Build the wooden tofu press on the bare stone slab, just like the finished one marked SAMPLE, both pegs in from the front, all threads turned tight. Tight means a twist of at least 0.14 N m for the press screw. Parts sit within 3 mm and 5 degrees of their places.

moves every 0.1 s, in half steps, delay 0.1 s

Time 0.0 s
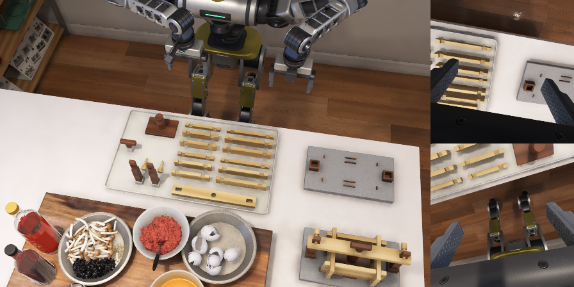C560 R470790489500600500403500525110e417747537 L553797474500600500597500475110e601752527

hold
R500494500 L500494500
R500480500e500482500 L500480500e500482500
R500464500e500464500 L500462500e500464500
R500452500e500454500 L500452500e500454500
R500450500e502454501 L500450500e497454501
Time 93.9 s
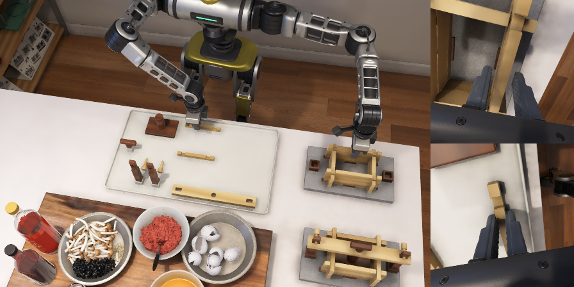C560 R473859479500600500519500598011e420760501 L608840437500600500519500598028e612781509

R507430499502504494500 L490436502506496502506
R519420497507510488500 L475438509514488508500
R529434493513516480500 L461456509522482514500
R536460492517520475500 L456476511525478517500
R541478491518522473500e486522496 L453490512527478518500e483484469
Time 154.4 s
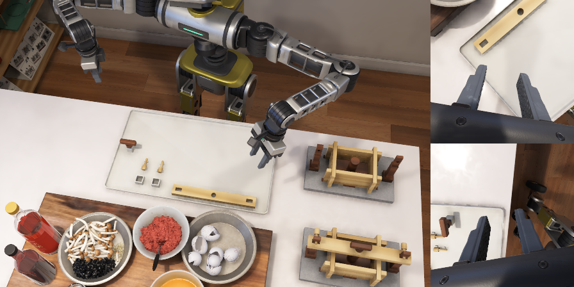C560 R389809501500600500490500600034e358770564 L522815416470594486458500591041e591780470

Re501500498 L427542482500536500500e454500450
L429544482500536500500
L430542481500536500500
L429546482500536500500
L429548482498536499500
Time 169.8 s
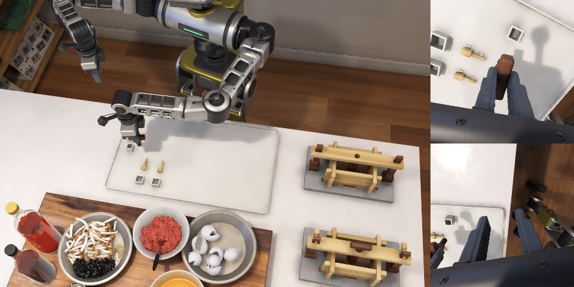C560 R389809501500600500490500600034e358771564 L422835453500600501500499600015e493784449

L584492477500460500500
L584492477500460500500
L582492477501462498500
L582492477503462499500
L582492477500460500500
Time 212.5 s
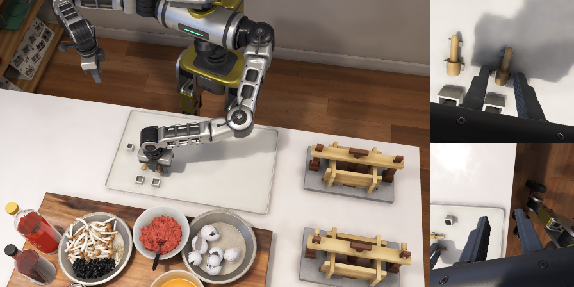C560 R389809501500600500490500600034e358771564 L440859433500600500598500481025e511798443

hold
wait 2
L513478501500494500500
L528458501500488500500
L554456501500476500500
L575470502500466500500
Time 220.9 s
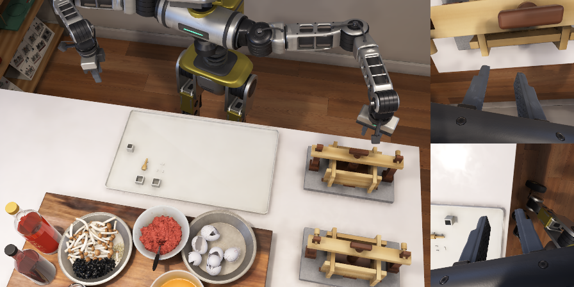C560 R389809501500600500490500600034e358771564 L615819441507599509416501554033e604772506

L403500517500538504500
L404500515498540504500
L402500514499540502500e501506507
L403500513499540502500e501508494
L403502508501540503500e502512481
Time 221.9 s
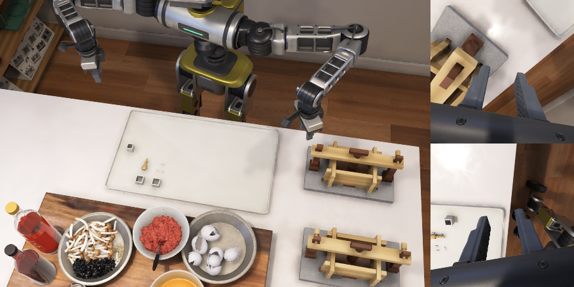C560 R389809502500600500490500600034e358771564 L564822445508600502473500596033e604774503

L407522477499538502500
L407522479499540502500
L406520481501540503500
L406520481501538503500
L405520483501538503500
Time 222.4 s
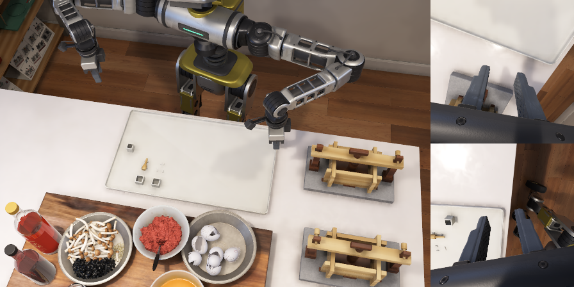C560 R389809501500600500490500600034e358771564 L539828440507600500509500600033e597779480

L406518486499540502500
L405518487499540502500e441518424
L405518492501538503500e434514430
L404514491501538503500e428518434
L404516496501538503500
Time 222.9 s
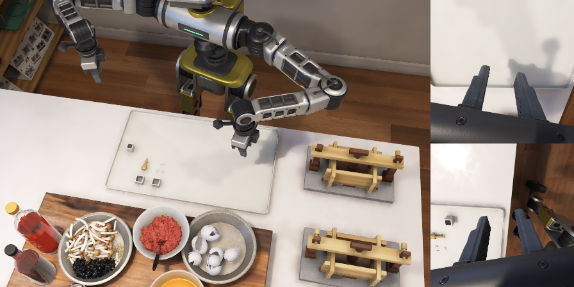C560 R389809501500600500490500600034e358771564 L514833437505600498543499590033e582785459

L403514497501540503500
L405514498501540503500
L402514499501538503500
L402514499499538502500
L402512499500540500500
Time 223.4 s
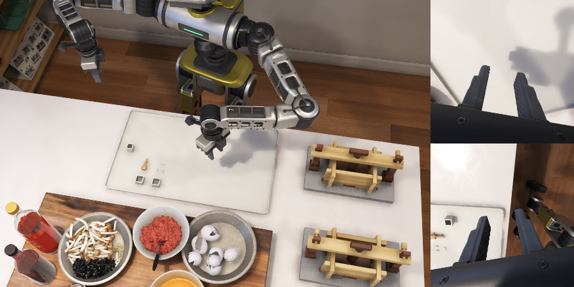C560 R389809501500600500490500600034e358771564 L488836436503600498572499569033e560790445

L404512500502540501500
L404512500501538503500
L402512499501538503500
L402514499501538503500
L402514499501540503500
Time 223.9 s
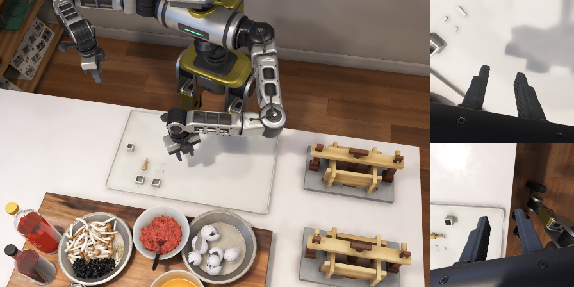C560 R389809501500600500490500600034e358771564 L462840436502600499592498539033e535793440

L402512499501540503500
L404512500499538502500
L404514500499538502500
L407516499501540503500
L415520500502538501500
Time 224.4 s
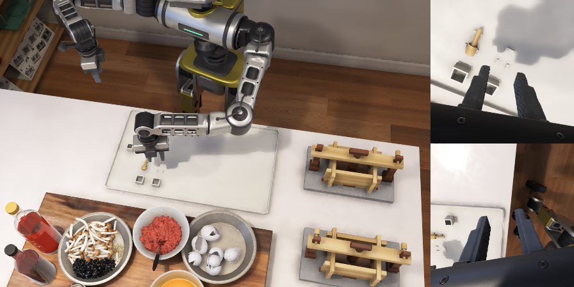C560 R389809501500600500490500600034e358771564 L436844436501600499600499504033e510793442

L439528500502532501500
L468534499499526502500
L488528497499516502500
hold
hold
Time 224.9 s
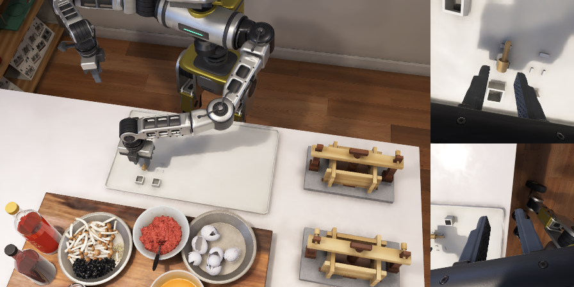C560 R389809501500600500490500600034e358771564 L425850436500600500598500480033e496794448

hold
hold
hold
L503520499
L503538499
L503544499
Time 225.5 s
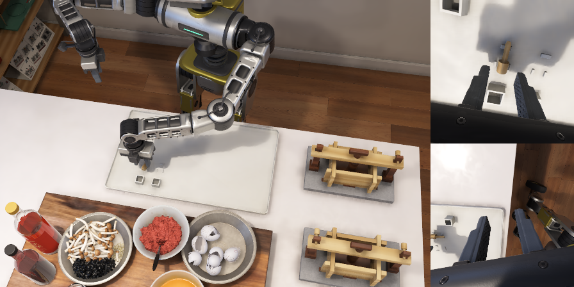C560 R389809502500600500490500600034e358771564 L426853436500600500598500481033e496795448

L500536500
L500522500
hold
L500500500
L500500500500500500466
L500500500
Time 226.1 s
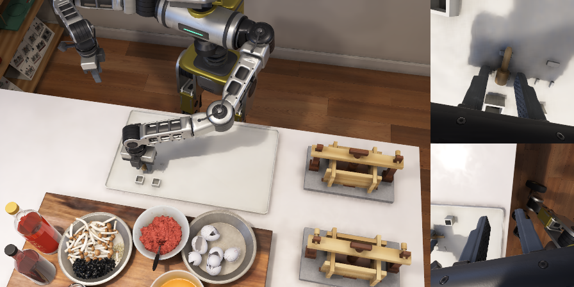C560 R389809501500600500490500600034e358771564 L426859436500600500598500480033e496798449

hold
hold
hold
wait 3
L511480500500494500500
L523462501500486500500
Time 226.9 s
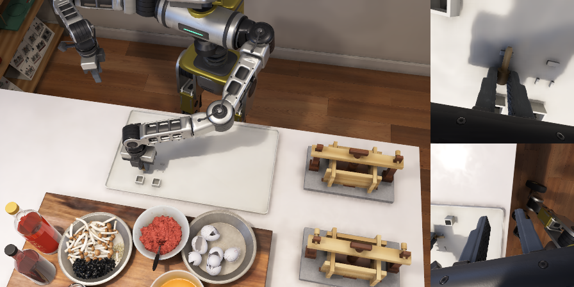C560 R389809501500600500490500600034e358771564 L426859436500600500598500480014e496798449

L541462500500476500500
L558476501500466500500
L565484500500462500500
L567486501501462498500
L565486502501462498500
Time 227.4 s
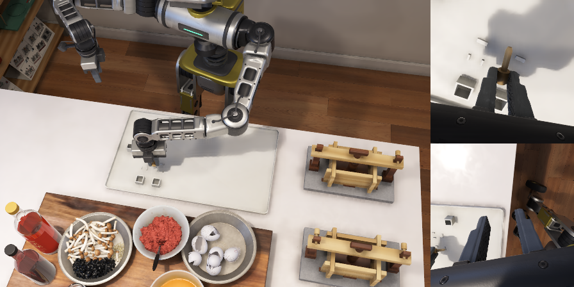C560 R389809501500600500490500600034e358771564 L437851436500600499600500504014e509796443

L565484502501460498500
L566484503501460498500
L567486501500462500500
L567486501500462500500
L565486500501460498500
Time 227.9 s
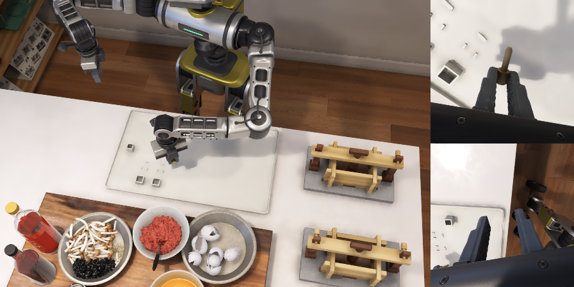C560 R389809501500600500490500600034e358771564 L455847436500600499592500539014e527796440

L565484502501460498500
L565484502501462498500
L567486501500462500500
L567486501500462500500
L565486502501462498500
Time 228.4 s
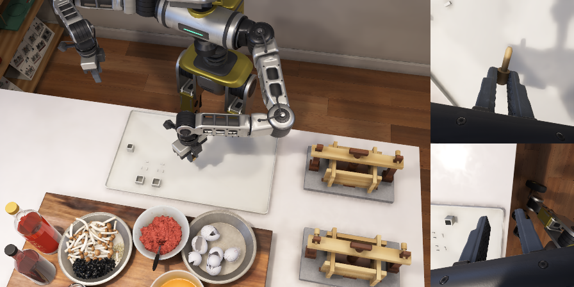C560 R389809501500600500490500600034e358771564 L472843437501600499572500569014e544795441

L565486502501462498500
L565484502501460498500
L567484501500460500500
L567486501500462500500
L567486501499462497500
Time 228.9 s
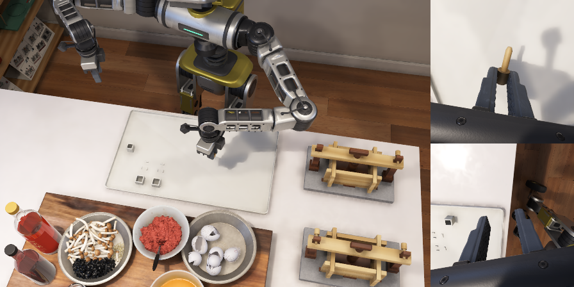C560 R389809501500600500490500600034e358771564 L490839437501600500543499590014e560792446

L565484502499462497500
L565484502500462500500
L565486500500460500500
L567486501501460498500
L566486503501462498500
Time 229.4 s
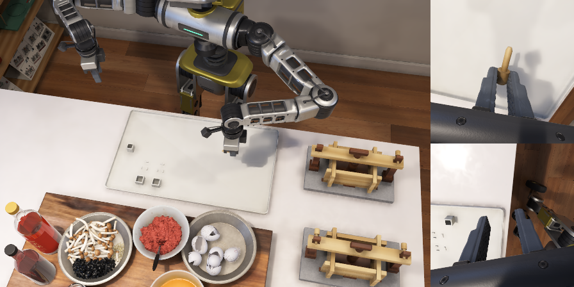C560 R389809501500600500490500600034e358771564 L508835437502600500508500600014e576788455

L566486504501462498500
L566486504500462500500
L566486504500462500500
L565488506501462498500
L565488506501460498500
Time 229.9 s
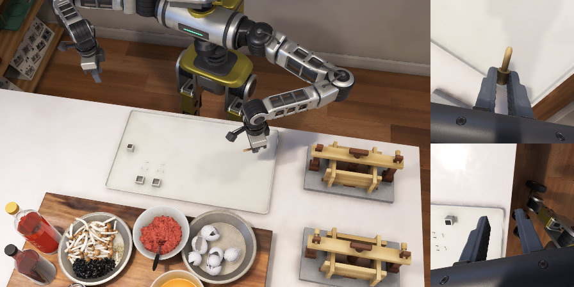C560 R389809501500600500490500600034e358771564 L525832438502600501473500596014e589783468

L566488509501460498500
L566488509500462500500
L566490509500462500500
L566490509501462498500
L565490511501462498500
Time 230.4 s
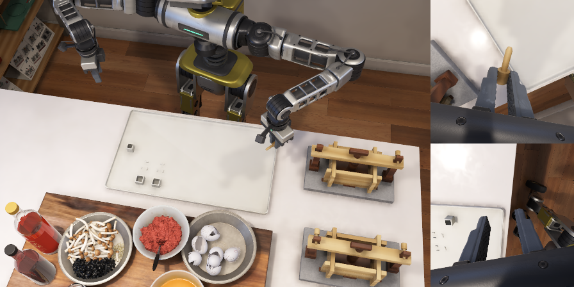C560 R389809501500600500490500600034e358771564 L543829440502600502440500580014e599778483

L565490511501462498500
L568490510501460498500e517492557
L568490510500460500500e511490555
L565490511500462500500e508488551
L565488511501462498500e506490546
